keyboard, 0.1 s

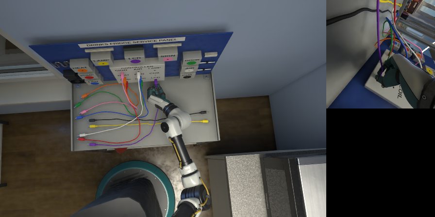R -34 1188 317, -3 31 95, -99 12 -7, 0, tips 17 37 124, 17 53 124, 7 44 72, -10 40 64, -22 39 58. Base. Camera 1270, 0 98 18, 100 0 0

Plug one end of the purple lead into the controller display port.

> r1
